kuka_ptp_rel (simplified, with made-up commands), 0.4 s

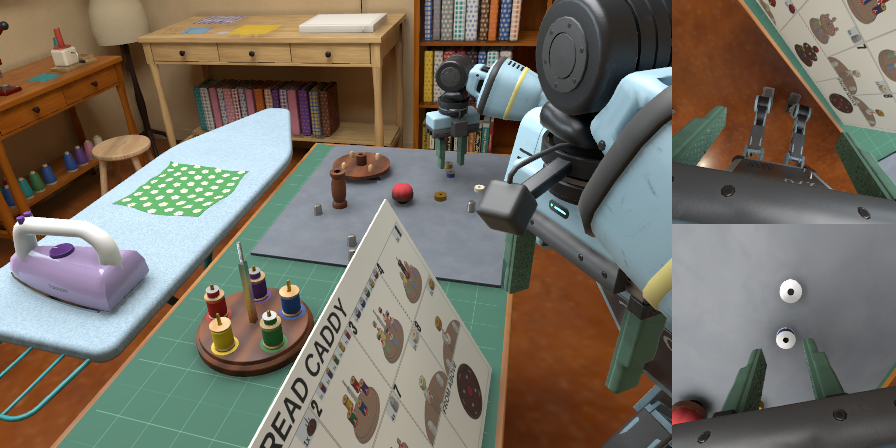R joints -48 37 97 99 83 -105 -130, 13 -709 50, 0 0 -100, -100 10 0, 38. L joints 144 18 -64 102 -59 114 -83, 362 53 299, 0 0 -100, 0 -100 0, 110. Torso joints 355. Base. Camera 618 301 592, -25 -82 -52, -94 33 -7

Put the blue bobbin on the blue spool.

R: PTP_REL {A1 0.28, A2 -0.03, A3 -0.75, A4 -0.68, A5 -0.46, A6 0.63, A7 -0.67}
